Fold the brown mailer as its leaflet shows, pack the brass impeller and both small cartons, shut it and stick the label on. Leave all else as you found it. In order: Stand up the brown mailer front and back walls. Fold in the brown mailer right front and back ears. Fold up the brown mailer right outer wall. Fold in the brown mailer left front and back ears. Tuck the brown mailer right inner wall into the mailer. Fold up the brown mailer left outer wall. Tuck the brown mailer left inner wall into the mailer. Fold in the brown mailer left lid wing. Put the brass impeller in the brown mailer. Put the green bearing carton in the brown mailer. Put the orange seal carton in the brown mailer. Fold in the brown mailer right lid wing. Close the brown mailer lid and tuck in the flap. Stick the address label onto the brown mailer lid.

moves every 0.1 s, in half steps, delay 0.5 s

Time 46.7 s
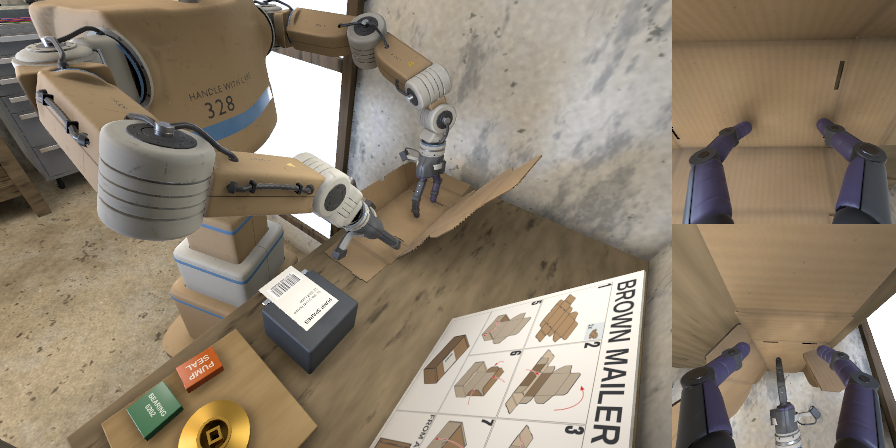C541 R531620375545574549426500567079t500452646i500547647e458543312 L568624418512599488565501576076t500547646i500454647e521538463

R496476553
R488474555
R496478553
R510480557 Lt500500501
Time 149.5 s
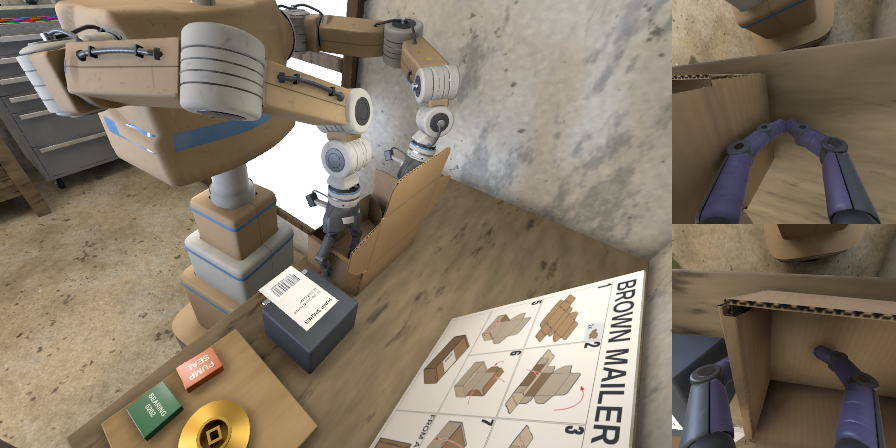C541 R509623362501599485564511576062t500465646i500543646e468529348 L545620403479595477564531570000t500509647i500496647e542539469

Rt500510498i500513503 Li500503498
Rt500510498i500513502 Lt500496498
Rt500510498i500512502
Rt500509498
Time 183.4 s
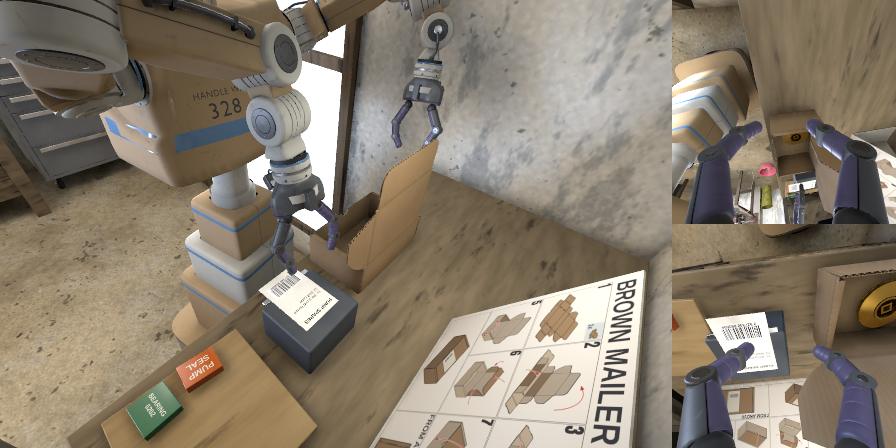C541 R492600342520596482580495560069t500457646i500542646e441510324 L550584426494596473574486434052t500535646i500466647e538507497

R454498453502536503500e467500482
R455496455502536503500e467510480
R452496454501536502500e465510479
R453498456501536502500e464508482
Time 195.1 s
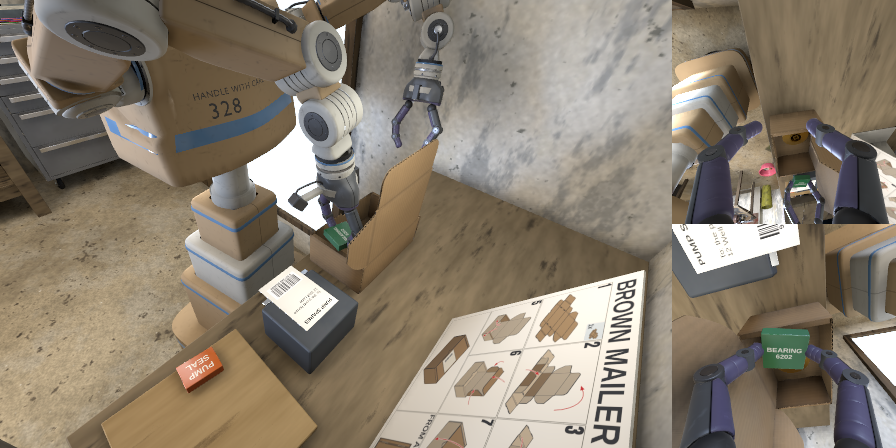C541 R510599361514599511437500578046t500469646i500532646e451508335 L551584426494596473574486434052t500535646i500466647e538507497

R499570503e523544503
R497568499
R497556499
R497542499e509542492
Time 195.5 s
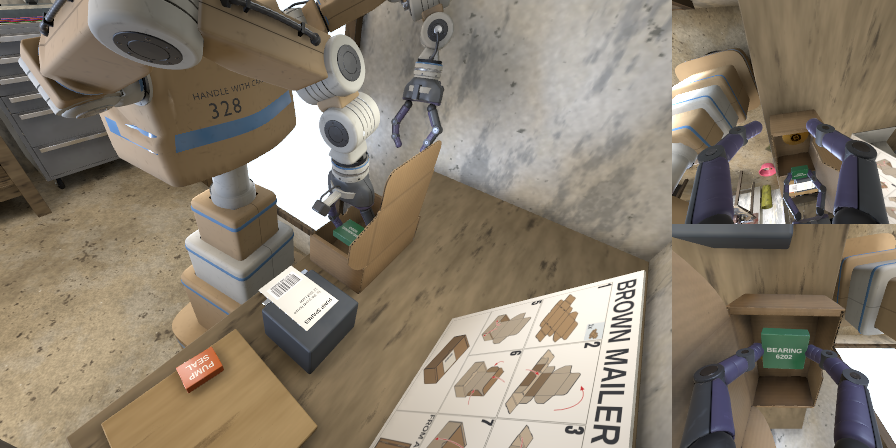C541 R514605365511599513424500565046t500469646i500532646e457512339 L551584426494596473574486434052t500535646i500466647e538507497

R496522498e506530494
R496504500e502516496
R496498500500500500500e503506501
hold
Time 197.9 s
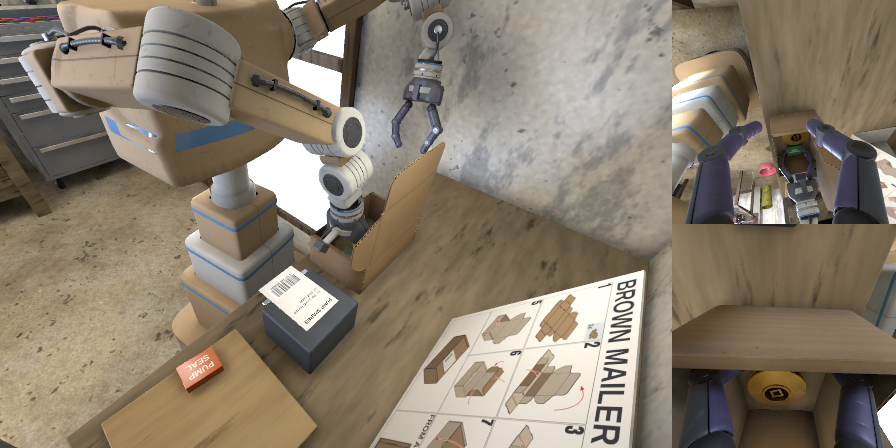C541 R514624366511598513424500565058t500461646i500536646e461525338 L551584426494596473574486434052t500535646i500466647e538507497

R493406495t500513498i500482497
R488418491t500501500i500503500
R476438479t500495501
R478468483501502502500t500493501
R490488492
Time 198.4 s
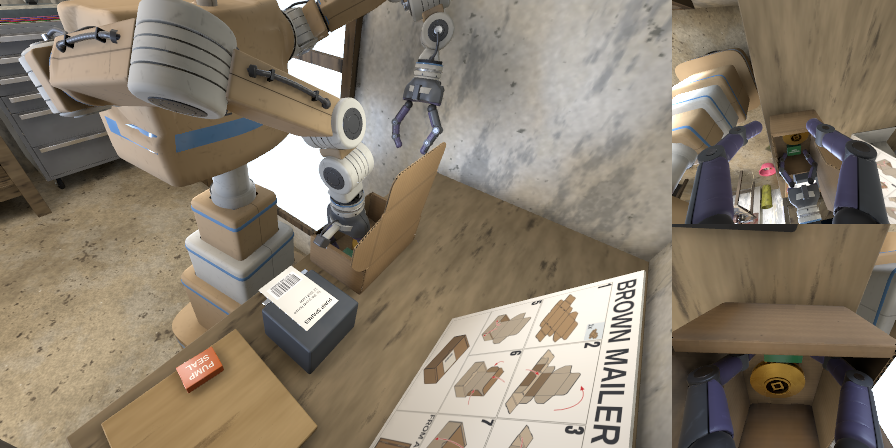C541 R514615365512598513424500565054t500463646i500533646e459519337 L551584426494596473574486434052t500535646i500466647e538507497

hold
hold
R487490494
R474484483
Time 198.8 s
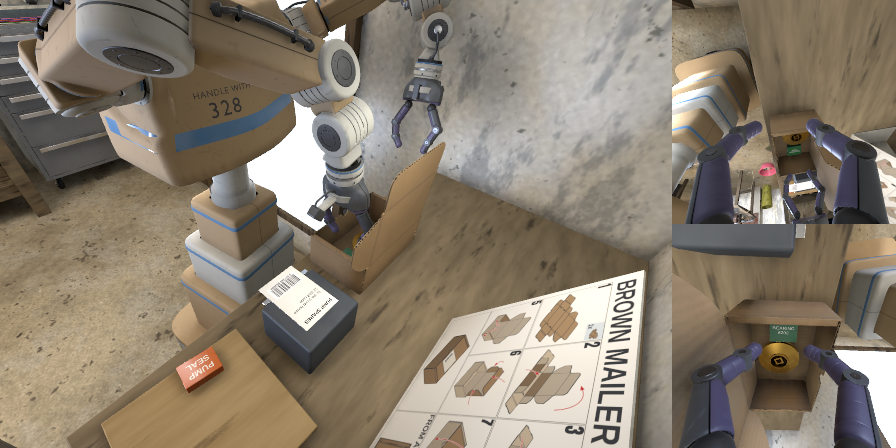C541 R511602362512598513424500566054t500464646i500534646e453511335 L551584426494596473574486434052t500535646i500466647e538507497

R455488462499502498500
R437494440500504500500
R427496431500506500500
R427496431500506500500
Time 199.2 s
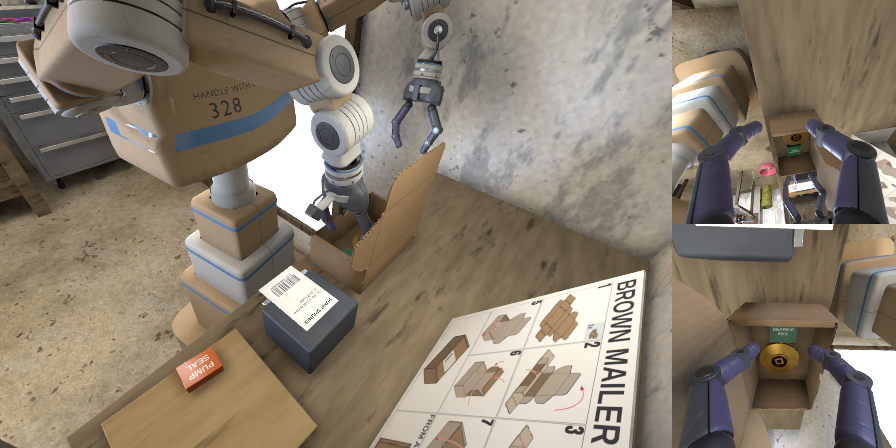C541 R510601361511598513425500566056t500463646i500536646e452511334 L551584426494596473574486434052t500535646i500466647e538507497

R427498431501504502500
R427498431499504503500
R428498433499506503500e428518461
R427498431498506501500e426532460
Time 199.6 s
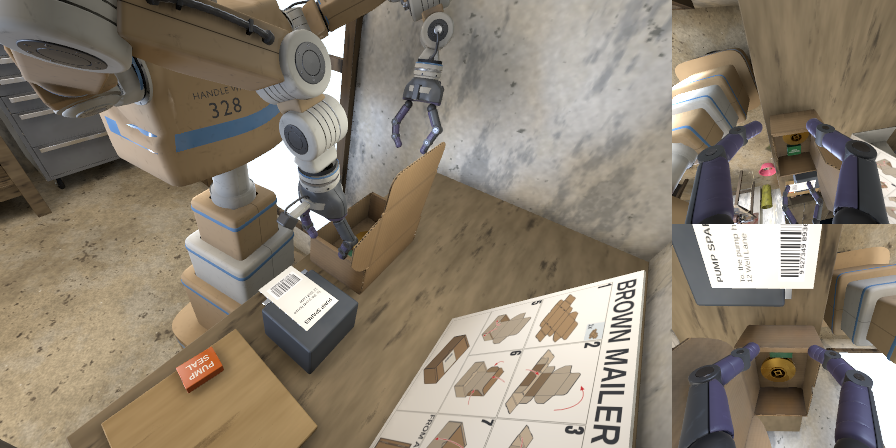C541 R496600348513598513427501568056t500463646i500536646e440509323 L550584426494596473574486434052t500535646i500466647e538507497

R430498432498504501500
R429498430501504502500
R427496431501506502500
R428496433498506501500
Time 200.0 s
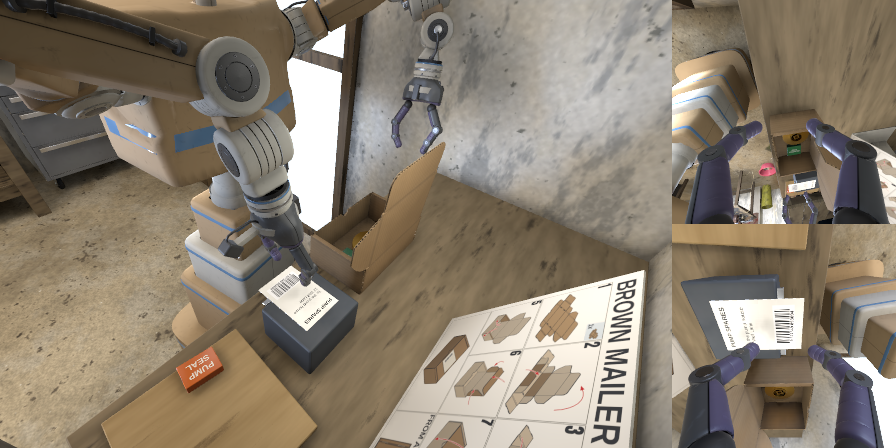C541 R483600334513598512429500571056t500463646i500536646e423511313 L550584426494596473574486434052t500535646i500466647e538507497

R428498433498506501500
R435498436
R462496462498502501500
R487496489
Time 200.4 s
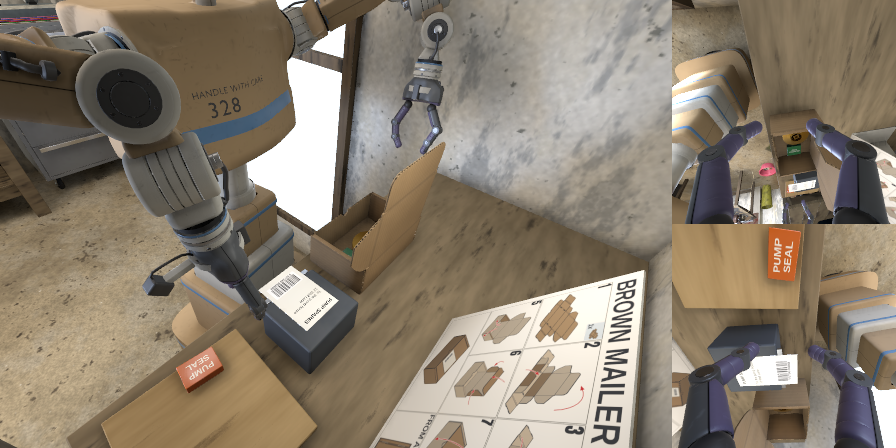C541 R467600318513598513432500573056t500463646i500536646e405517307 L550584426494596473574486434052t500535646i500466647e538507497

hold
hold
hold
hold
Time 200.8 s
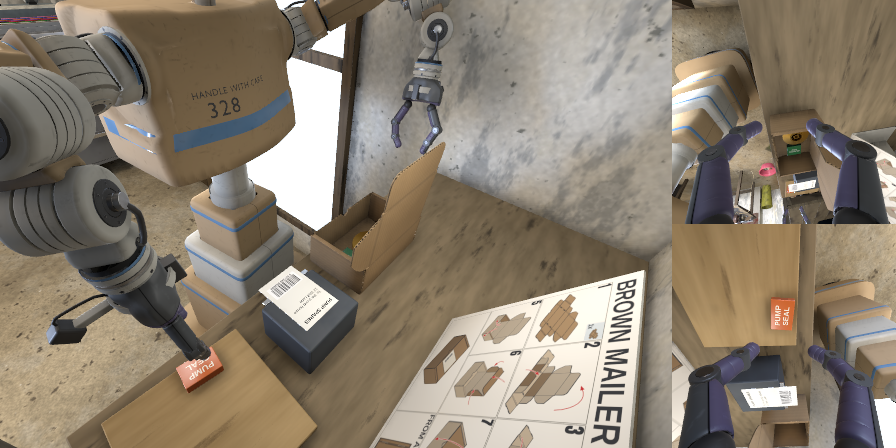C541 R454600305514598513434500575056t500463646i500536646e392522306 L550584425494596473574486434052t500535646i500466647e538507497

R499496503
R502496503
hold
hold
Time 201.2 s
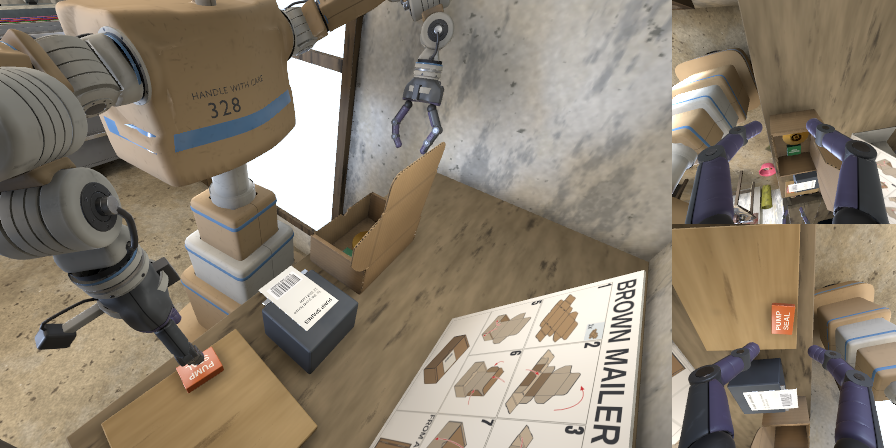C541 R454600305514598512434500575056t500463646i500536646e392522306 L550584426494596473574486434052t500535646i500466647e538507497

hold
R498534501498502501500
R499572498
R499576498500502500500
R500562500e508542490
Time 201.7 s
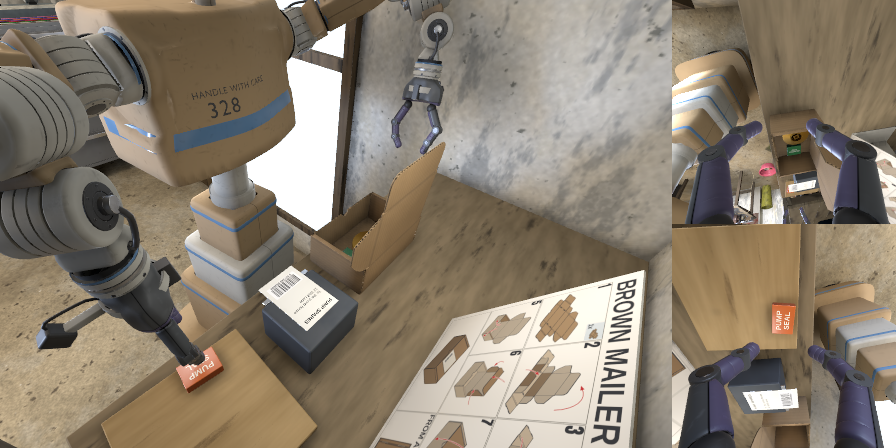C541 R455600305513598512434500575056t500463646i500536646e393522306 L550584425494596473574486434052t500535646i500466647e538506497

R498552501e507542492
R497542502e503534494
R499522503e502520496
Re504504500
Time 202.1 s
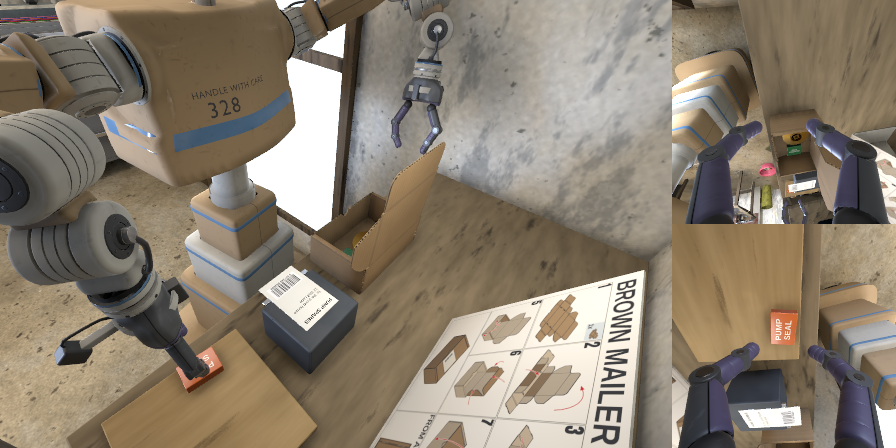C541 R455612305513599511435499576057t500463646i500536646e395526305 L550584425494596473574486434052t500535646i500466647e538507497

hold
R499496503
Rt500506500i500494500
Rt500512500i500488500
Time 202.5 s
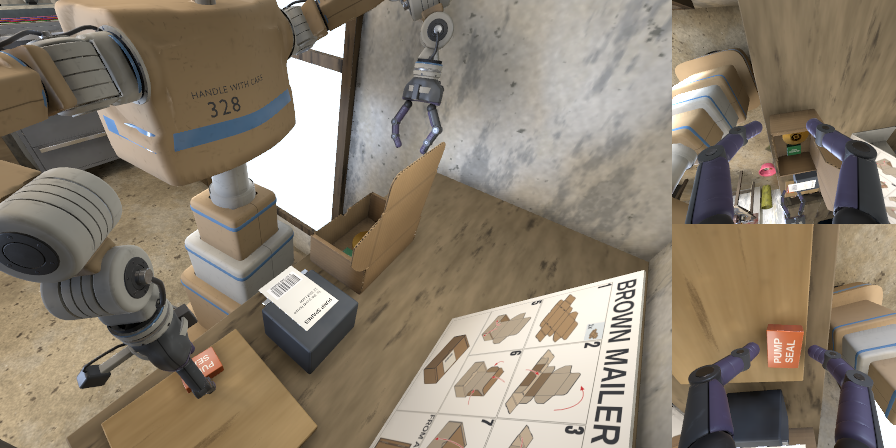C541 R455622305513599511435500576057t500463646i500536646e395534304 L550584425494596473574486434052t500535646i500466647e538506497

Rt500512500
Rt500512500i500488500
Rt500509500
Rt500505498i500491498
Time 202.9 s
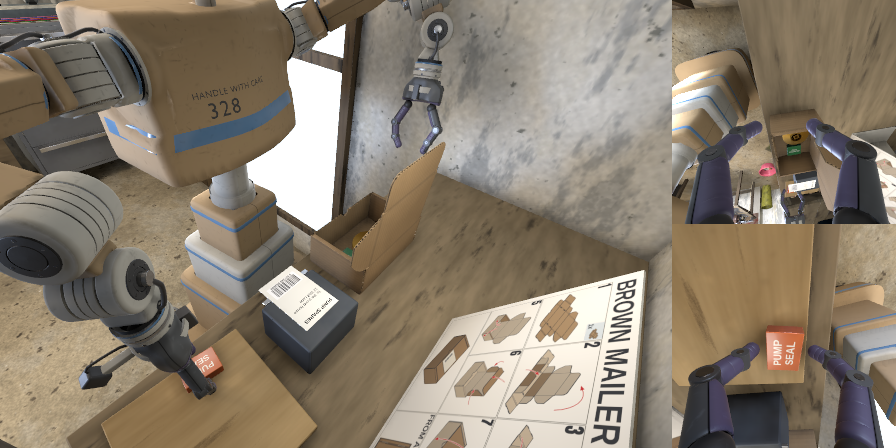C541 R455622305513599511435500576055t500464646i500536646e395533304 L550584426494596473574486434052t500535646i500466647e538507497

Rt500511496i500482494
Rt500516493i500474490
hold
Rt500518494i500474491
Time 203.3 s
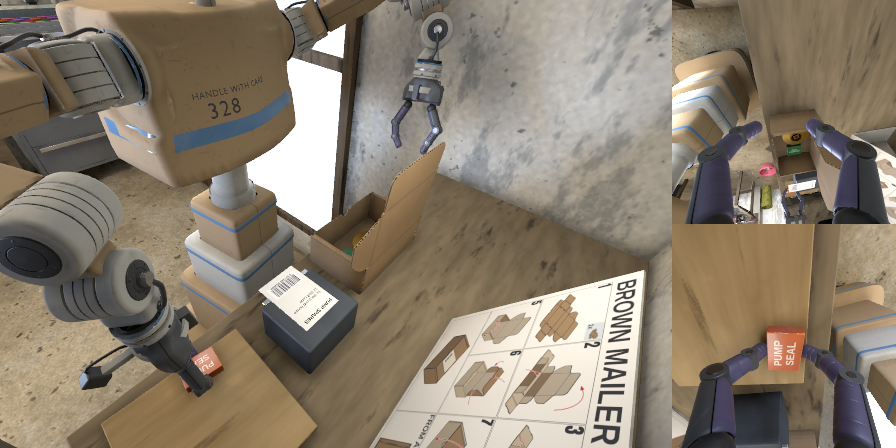C541 R455622305513599511435500576036t500475647i500527647e395533304 L550584426494596473574486434052t500535646i500466647e538507497

R499492503
R499468503
R499442503
R498428504
R499428503
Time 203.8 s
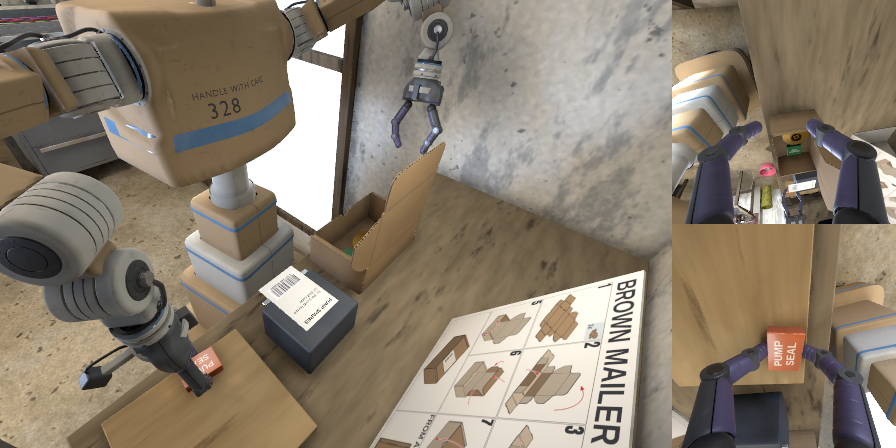C541 R455622305513599511435500576034t500475646i500526647e395533304 L550584425494596473574486434052t500535646i500466647e538507497

R499430503
R500436504e507460508
R500456504
R499482503
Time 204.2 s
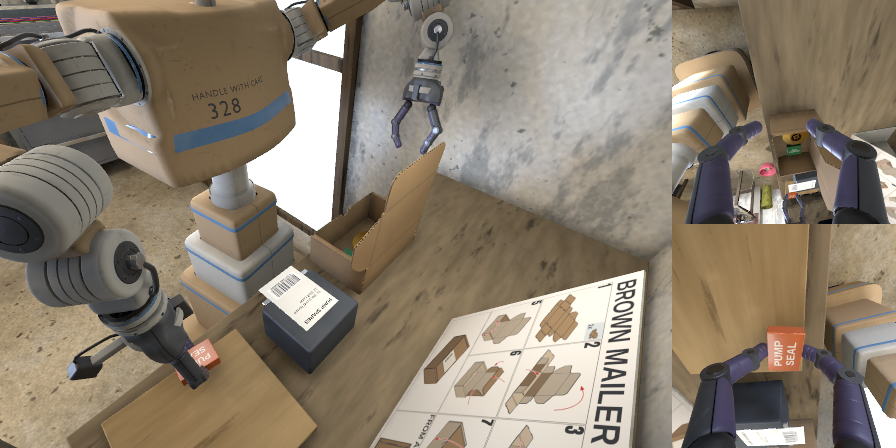C541 R455612305514598511435500576034t500475646i500526647e393530304 L550584425494596473574486434052t500535646i500466647e538507497

hold
hold
R532496535500498500500
R564496569500496500500
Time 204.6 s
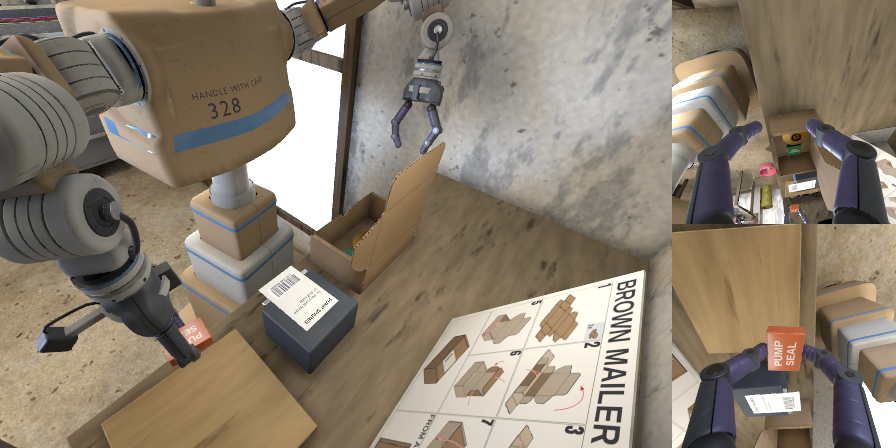C541 R455599305513598511435500576034t500475646i500526647e393524306 L550584426494596473574486434052t500535646i500466647e538507497

R574496579500494500500
R574496579500494500500
R574498579502494499500e583476516
R574498579502494499500e587480521
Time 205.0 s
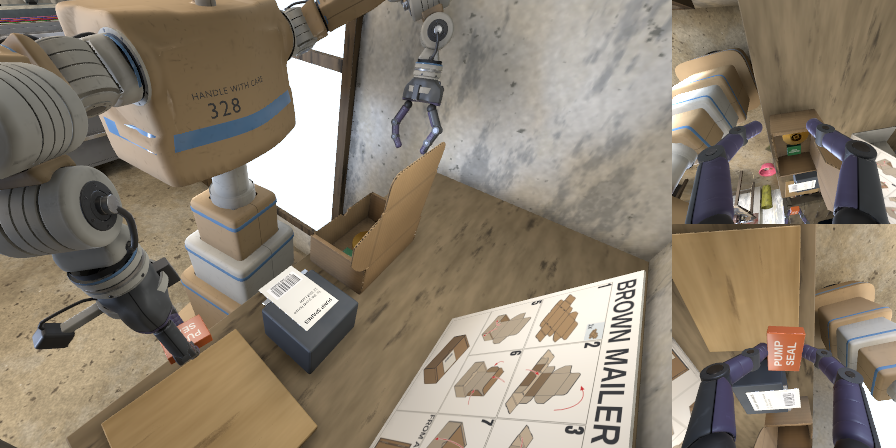C541 R458599307513598511435500576034t500475646i500526647e396523306 L550584425494596473574486434052t500535646i500466647e538507497

R573496578501494497500
R574496579501494497500
R573496578502494499500
R573496578500494500500
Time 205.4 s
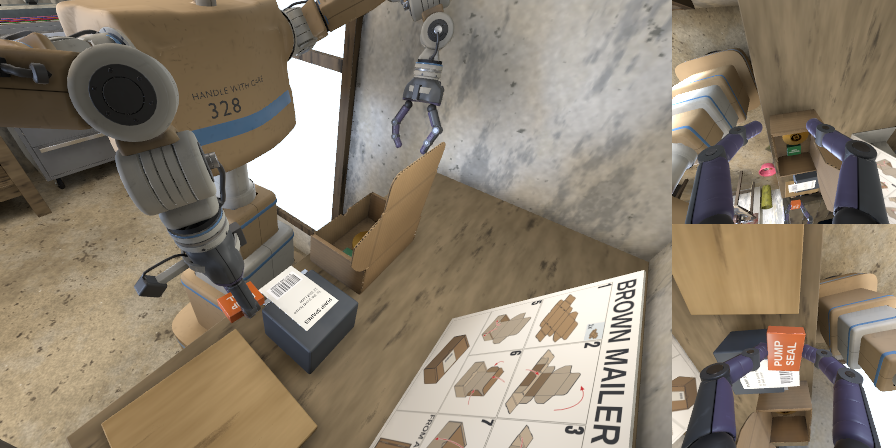C541 R474599325512599512432500573034t500475646i500526647e413518308 L550584426494596473574486434052t500535646i500466647e538507497

R572496576499494498500
R573498578501494497500
R566504570501494497500e570502561
R561512564499494498500
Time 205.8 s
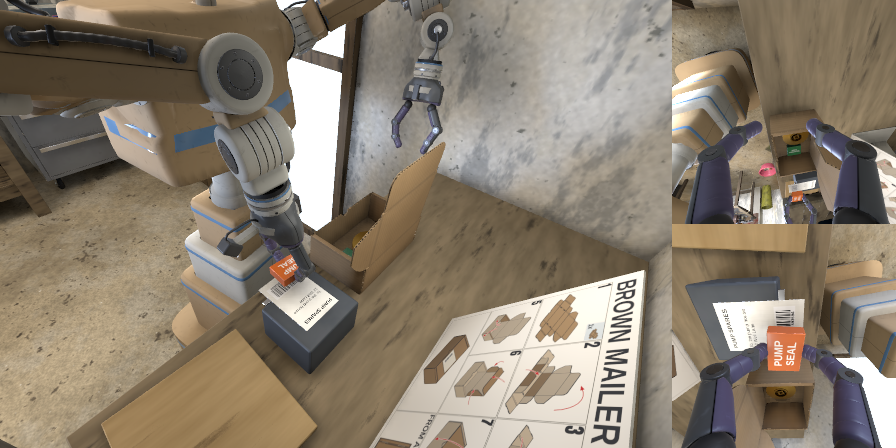C541 R491599342512599513428499570034t500475646i500526647e433516315 L550584426494596473574486434052t500535646i500466647e538506497

R543528547499496498500
R527548531
R512562512
R501564502
